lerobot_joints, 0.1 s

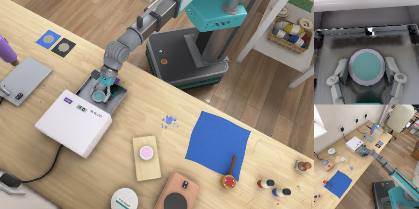R joints -37 103 86 10 -39 168, 694 510 28, 56 55 -62, 70 -71 0, 50. Torso joints 448. Camera 643 918 827, -19 -36 -91, -96 28 9
{"j1.pos": -36.9, "j2.pos": 102.9, "j3.pos": 85.8, "j4.pos": 9.7, "j5.pos": -38.6, "j6.pos": 167.7, "grip.pos": 72, "t1.pos": 447.7}

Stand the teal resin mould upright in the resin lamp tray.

{"j1.pos": -36.9, "j2.pos": 103.2, "j3.pos": 86.1, "j4.pos": 9.6, "j5.pos": -38.9, "j6.pos": 167.8, "grip.pos": 58, "t1.pos": 447.7}
